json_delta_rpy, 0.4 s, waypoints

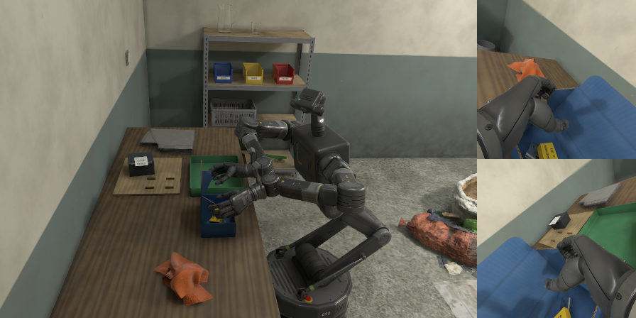R 583 106 151, 90 21 -38, 23 -97 1, 64, tips 15 7 124, 21 86 125, 4 86 125, -12 86 121, -27 89 109. L 615 289 152, 77 -51 -38, -55 -83 0, 64, tips 15 -8 125, 21 -87 125, 4 -87 126, -12 -87 121, -27 -89 109. Base. Camera 909 1479 967, -27 -85 -46, -96 28 4

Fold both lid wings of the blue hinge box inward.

{"right": {"position": {"x": -8.6, "y": 29.0, "z": -0.5}, "rotation": {"roll": 0.2, "pitch": -0.2, "yaw": 5.8}, "grip": 0.65, "thumb": {"thumb_x": 0.0, "thumb_y": -0.4, "thumb_z": 0.0}, "index": {"index_x": 0.0, "index_y": -0.3, "index_z": 0.0}, "middle": {"middle_x": 0.0, "middle_y": -2.4, "middle_z": -0.3}, "ring": {"ring_x": 0.1, "ring_y": 0.0, "ring_z": 0.0}}, "left": {"position": {"x": -14.6, "y": -17.5, "z": -0.1}, "rotation": {"roll": -0.1, "pitch": 0.1, "yaw": -7.8}, "grip": 0.66, "thumb": {"thumb_x": -0.1, "thumb_y": 0.0, "thumb_z": 0.3}, "index": {"index_x": 0.4, "index_y": 0.8, "index_z": 0.0}, "middle": {"middle_x": 0.0, "middle_y": 2.3, "middle_z": -0.5}, "ring": {"ring_x": 0.0, "ring_y": 0.7, "ring_z": 0.0}, "little": {"little_x": -0.2, "little_y": -1.6, "little_z": -0.1}}, "base": {"forward": 0.2, "left": 0.1, "turn_left": 0.0}}
